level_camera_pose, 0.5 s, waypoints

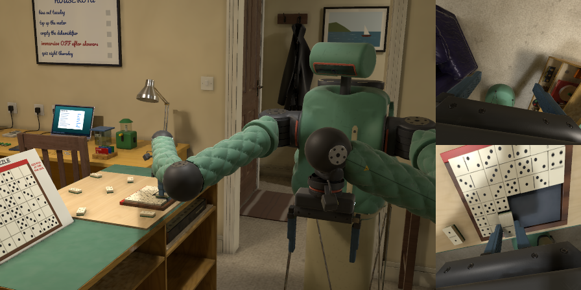R -214 595 1757, 0 100 0, 34 0 94, 26. L 214 410 854, 0 100 0, -93 0 36, 110. Base. Camera 652, 0 22 98, 100 -1 0
R447649689500600500534500594026 L553603464500600500407500536110 B500500500

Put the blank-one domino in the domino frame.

R447650689500600500534500594018 L554603464
